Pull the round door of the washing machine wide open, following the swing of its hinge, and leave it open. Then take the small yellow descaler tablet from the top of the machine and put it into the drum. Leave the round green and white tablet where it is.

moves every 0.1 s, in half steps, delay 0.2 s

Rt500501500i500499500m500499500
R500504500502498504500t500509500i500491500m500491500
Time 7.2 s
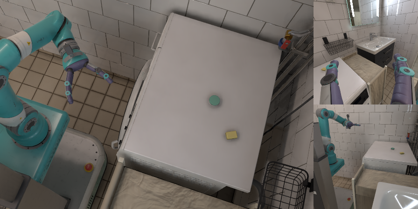C568 R464740354548507413412505452106t500437622i510562623m490562623e401715351

R501510502506496508500t500512500i500488500m500488500
R502518504511494515500t500511499i500489499m500489499
R505526506517492521500t500508499i500490499m500490499
R505534511520490524500t500507500i500489500m500489500
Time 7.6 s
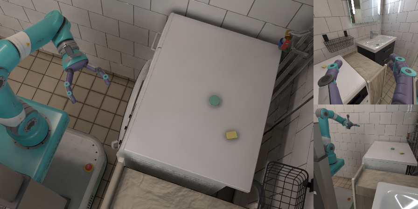C568 R464742354550514414413502450089t500448623i510551624m490551624e401715350

R504538513525488524500t500506500i500488500m500488500
R504540513526486525500t500506500i500488500m500488500
R504544513524484526500t500507500i500489500m500489500
R505546515524486526500t500508500i500495500m500495500
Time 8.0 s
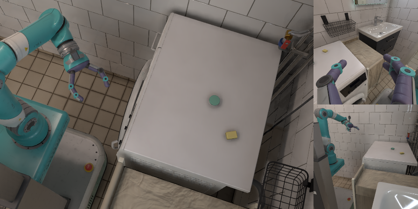C568 R465751357552536423418496443068t500455622i510538623m490538623e399715348

R504548518526486525500t500508500i500496500m500496500
R505550520526486525500t500509500
R502554519526486525500t500501500i500495500m500495500
R502558523526486525500t500510499i500489499m500489499
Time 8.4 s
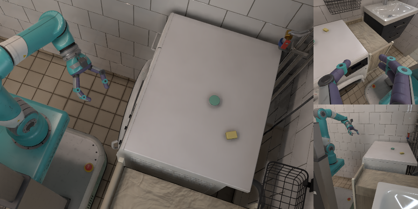C568 R466761361551559437426492433053t500464622i510532623m490532623e397715346

R503562525526484525500t500503500i500498500m500498500
R502568528527484525500t500502500i500503500m500503500
R501572530527486525500
R499578534526486523500
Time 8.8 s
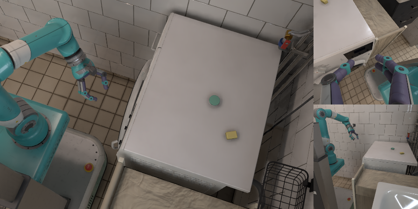C568 R467773366545575452434492425042t500470622i510526623m490526623e397715346

R499586536528486522500
R498592537528486522500
R497596539528486522500
R495600540528486522500
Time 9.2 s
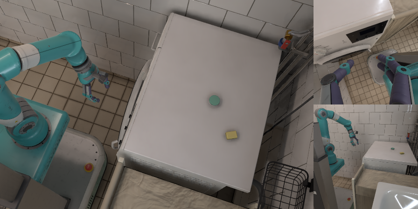C568 R466794374534591475443498418047t500469622i510530623m490530623e401715350

R492602539527488520500
R490604536526488517500
R490604534525488515500
R490606529521488512500
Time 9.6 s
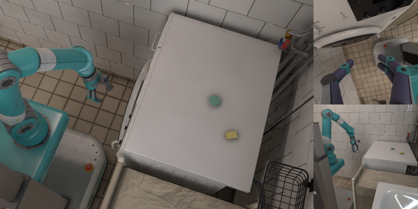C568 R465813382523597493450506414047t500469622i510531623m490531623e409716355

R490608525516490510500
R491610518511492504500
R494610510504492500500
R496594502501494497500
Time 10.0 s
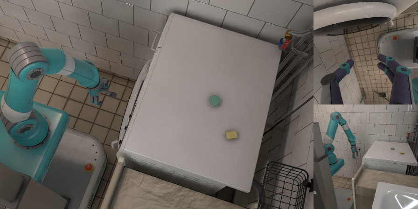C568 R463838389515599509456514411047t500469622i510531623m490531623e429724368

R499572494496496495500
R501556488492498493500
R502552486489498490500
R503562479485498487500
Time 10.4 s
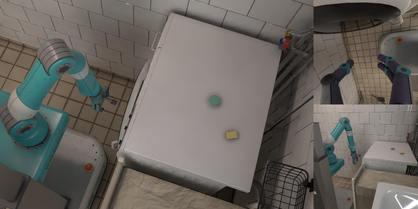C568 R463855388517598507459513410047t500469622i510531623m490531623e442735376

R502574468476498483500
R502572459471500481500
R501564455468500480500
R503556454467500478500
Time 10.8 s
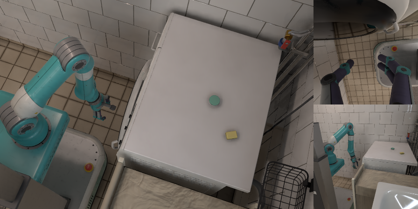C568 R464870381528596491461503408047t500469622i510531623m490531623e449749387

R501550455467500478500
R500544453468502480500
R500540453468502480500
R500538458470500479500
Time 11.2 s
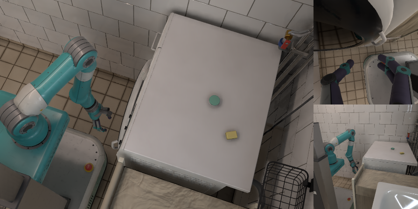C568 R464880370541586469460487409047t500469622i510531623m490531623e451767398

R499532461471500481500
R498524468478500486500
R496516478484500490500
R497508488
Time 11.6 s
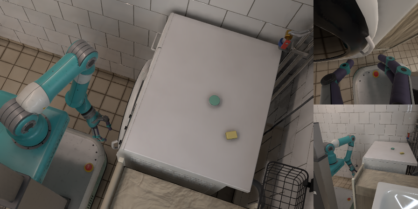C568 R464887362551572453458474413047t500469622i510531623m490531623e449784404

hold
R502500499500500500500
hold
Rt500503500i500497500m500497500
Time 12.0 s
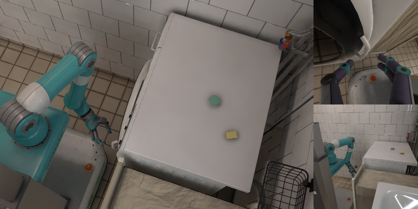C568 R464888360553569451457472414047t500469622i510531623m490531623e448787405

R507510492t500505500i500495500m500495500
R516522483501500497500t500505500
R523530478t500501500i500499500m500499500
R525532477500500496500t500506499i500496500m500496500
R523530478t500502500i500498500m500498500
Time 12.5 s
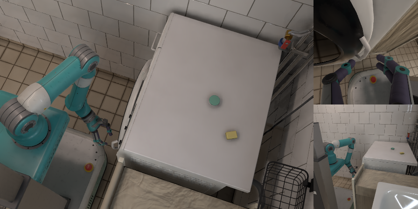C568 R466891358554569451457472414039t500473622i510527623m490527623e452791401

R520526482501500497500t500505499i500496499m500496499
R514518487t500499500i500499500m500499500
R507510492
R503504496
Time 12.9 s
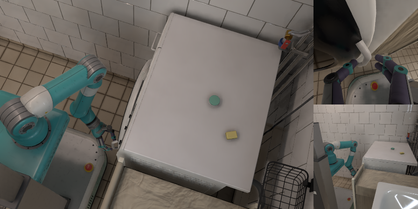C568 R471897353555567451456473414033t500477622i510524623m490524623e457797395

hold
hold
Rt500503500i500497500m500497500
Rt500504500i500495500m500495500
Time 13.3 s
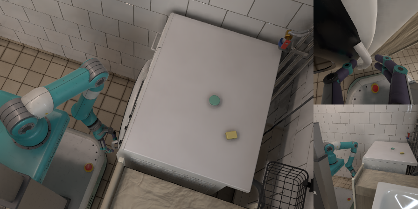C568 R471898352555568451456473414035t500475622i510524623m490524623e458798394

Rt500504500
Rt500504500i500495500m500495500
Rt500504500i500495500m500495500
Rt500504500i500495500m500495500
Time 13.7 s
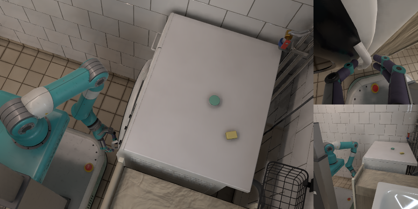C568 R471898352555568451456474414028t500478622i510520623m490520623e458798394

Rt500504500i500495500m500495500
Rt500504500i500495500m500495500
Rt500504500i500495500m500495500
Rt500504500i500495500m500495500
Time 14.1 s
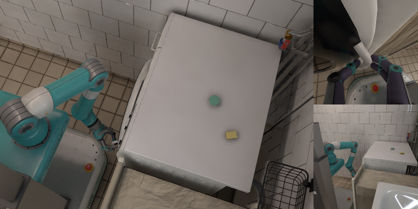C568 R471898352555568451456474414017t500483622i510514623m490514623e458798394

Rt500504500i500495500m500495500
Rt500499500i500495500m500495500
Ri500495500m500495500
Ri500495500m500499500
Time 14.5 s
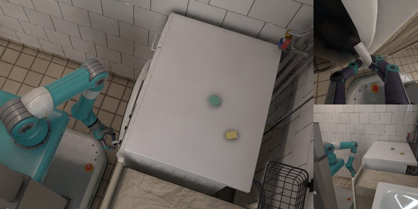C568 R471898353555568451456474414008t500487622i510509623m490509623e458798394

Rt500505498i500497498m500496498
Rt500515494i500491495m500489494
Rt500523488i500486491m500482490
Rt500524486i500485491m500479488
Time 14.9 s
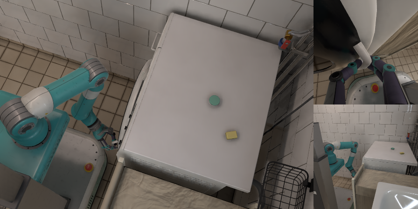C568 R471898352555568451456473414005t500487622i510504622m490508623e458798394

Rt500523487i500488493
R488498503502500499500i500490495
R476498509503502496500m500479489
R463498515504502498500
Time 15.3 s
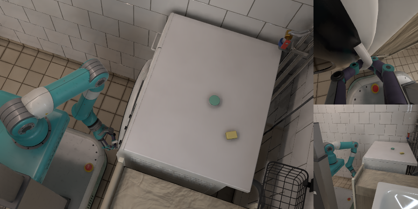C568 R472898352555568451456474414000t500490621i510499620m490507623e458798394

R452498521505502497500i500488492m500480489
R448498525507502497500
R448498530510504497500i500488494m500483491
R438498537510506497500
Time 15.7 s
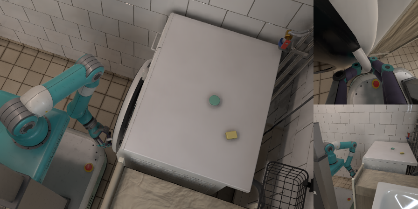C568 R464898356556568452454478414000t500495619i510498619m490504622e449799403

R434498543512508497500
R432498548513508498500
R432498553513508498500
R431500560514510498500
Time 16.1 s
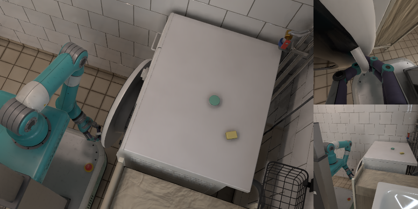C568 R451898363555570454449485415000t500494620i510499620m490504622e430798416

R430500567514512498500
R432500570514512498500
R437500572514510498500t500520487i500487492
R442500574513510496500
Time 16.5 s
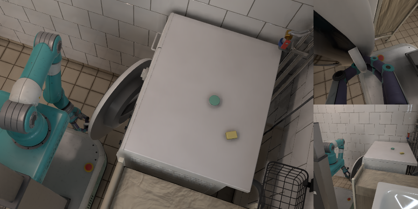C568 R436898376553572455441493419000t500493620i510500620m490504622e407794423

R447500574515508495500
R449500578515508495500
R451500583514508493500
R452500590515506489500
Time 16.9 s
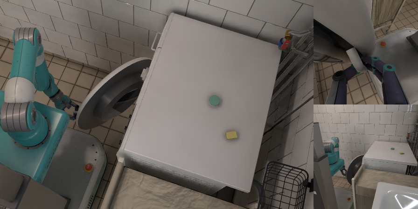C568 R424898390552574457434502425000t500492621i510502619m490504622e393790423

R452500594516504488500
R459500595519500484500
R464500592521498483500
R476498574517494485500t500523485i500483494m500482490
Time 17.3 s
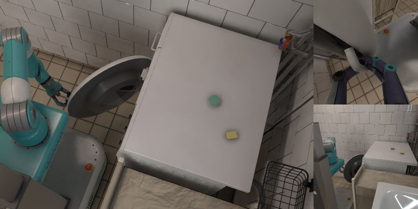C568 R413898408554573460429514431000t500491621i510504619m490505623e383792421

R486498553515494489500
R495498531512494492500
R501498515t500526483
hold
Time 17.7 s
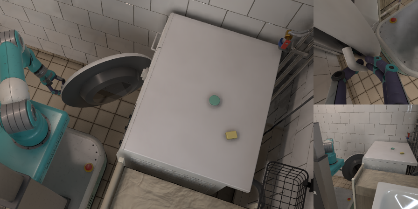C568 R408898421560572465431526433003t500488622i510505619m490507623e379795420

hold
Rt500522487i500486496m500484492
Rt500509496i500494499m500494498
Rt500499500i500500501m500501500
Rt500498500i500501500m500501500
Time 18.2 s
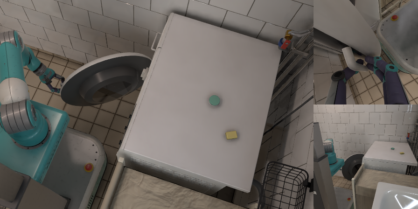C568 R408898421561572466431527433004t500488622i510505619m490508623e379795420

Rt500497500i500502500m500502499
Rt500496500i500503500m500502499
R503502501t500490500i500514502m500512499
Rt500489500i500521503m500516499
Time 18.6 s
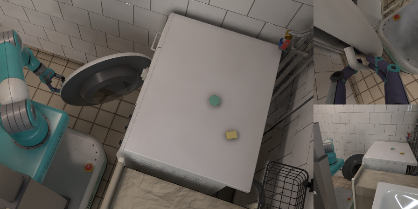C568 R409898422562572468432529432011t500485623i510508619m490512624e379794420

Ri500523503
Ri500511502m500506500
Ri500502500m500501500
R498498501501496502500i500496500m500498500
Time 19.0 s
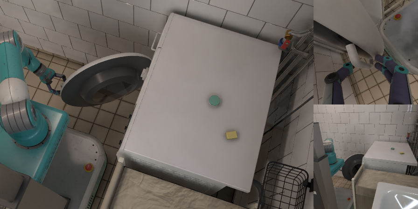C568 R409898422562572469433529432039t500474623i510529623m490526623e379794420

R496494502503494505500i500496500
R495492503504492509500m500499500
R495490504505492511500
R493490503505490511500
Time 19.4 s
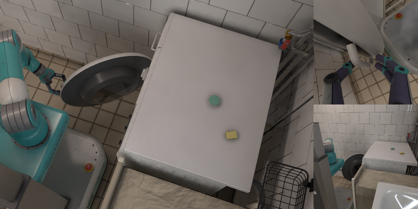C568 R408897422561574473435528430037t500474623i510525623m490525623e379791420

R490488503506488513500
R490488503507486514500
R491490504509486518500
R489486505508482521500
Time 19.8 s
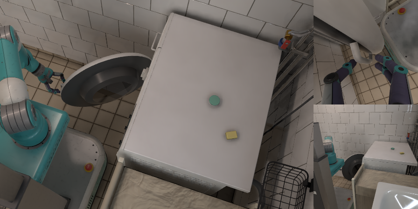C568 R406895423556581481438525425037t500474623i510525623m490525623e378785420

R487480506507480523500
R488468508505478524500
R492456506506476526500
R502440504506476526500
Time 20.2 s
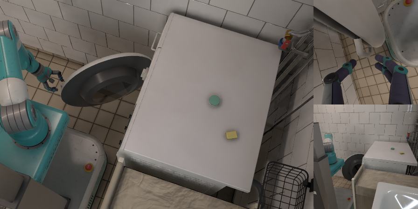C568 R403890425544590493446520418037t500474623i510525623m490525623e381774419

R509428500504474527500
R518424496503474525500
R524426491504474522500
R530432488503474521500
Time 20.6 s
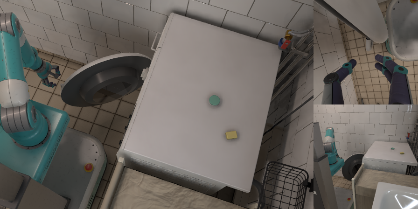C568 R405876425526597503459514410037t500474623i510525623m490525623e391756415

R532438484502474517500
R536442478502476514500
R539446475502476514500
R542450473502474513500
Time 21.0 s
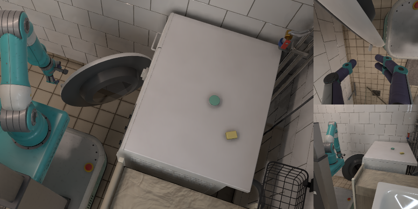C568 R411862422511599509474512404037t500474623i510525623m490525623e404741405

R544454472500474509500
R548458470501474506500
R552464470499476503500
R562476468496476497500
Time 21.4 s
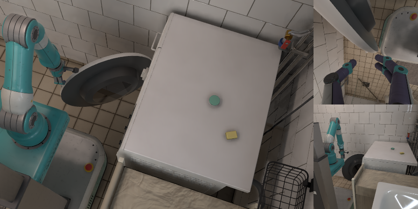C568 R420852416502599512492512401037t500474623i510525623m490525623e414732393

R572486465495474494500
R576502468497472488500
R574516473499472485500
R556526491504474485500
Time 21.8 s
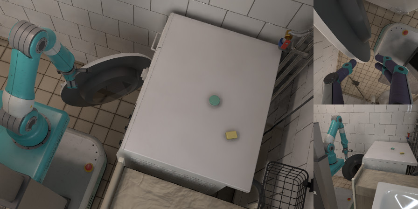C568 R435848409503599510511510401037t500474623i510525623m490525623e422729386

R537530507509476487500
R519528517513478489500
R509524523515480495500
R502518528515480495500
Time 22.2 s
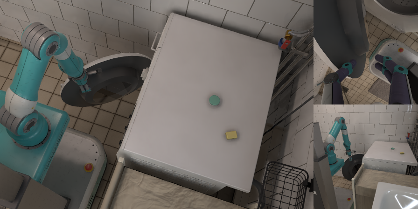C568 R444854410510598516529513405037t500474623i510525623m490525623e429734389

R499516529518480496500
R495516531521480497500
R494514534522478496500
R489510541526478494500
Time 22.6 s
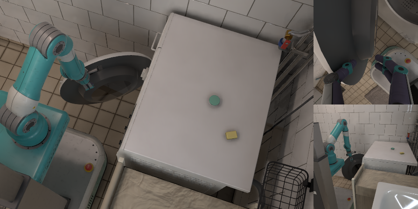C568 R444857416510595528542522412036t500474623i510525623m490525623e431737391

R487506551528478493500
R483504570529482491500
R481504589526488490500
R481502600521494488500t500499500
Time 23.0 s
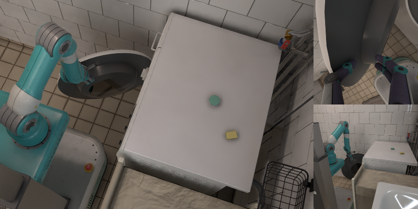C568 R441859428509587549557536427035t500475622i510525623m490525623e433744397

R486502604516498488500
R494500603513502489500
R499500596510504493500
R501500575507504497500
